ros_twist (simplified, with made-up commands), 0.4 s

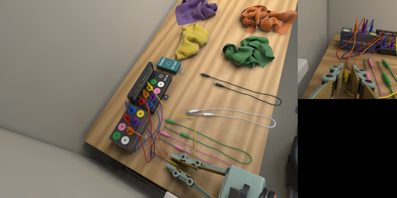R 854 488 25, 91 -3 -41, -3 -100 0, 20. Base. Camera 825 552 615, 34 -36 -87, -87 -47 -14

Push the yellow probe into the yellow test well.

twist: {linear: {x: 0.000, y: 0.000, z: -0.001}, angular: {x: 0.00, y: -0.01, z: -0.01}}
gripper: {position: 0.000}
cmd_vel: {linear: {x: 0.000, y: 0.000}, angular: {z: 0.000}}
